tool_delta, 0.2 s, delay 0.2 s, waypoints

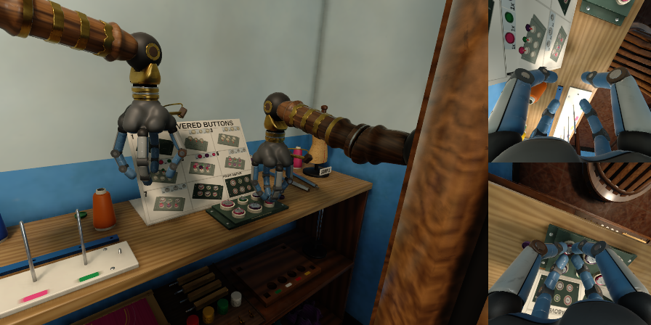R 100 338 768, 0 100 0, -97 0 -23, 18, tips 0 -20 180, 18 0 179, 0 18 179, -17 0 178. L -228 222 617, 0 100 0, 99 0 15, 70, tips 0 45 179, 45 0 179, 0 -45 179, -45 0 179. Base. Camera 392, 1 29 96, 100 -4 0

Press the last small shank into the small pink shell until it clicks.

R485493476500500500551t500476499i526500500m500527500r472500501 L499500499500500500499t500499500i500500500m500500500r500500500 B500500500
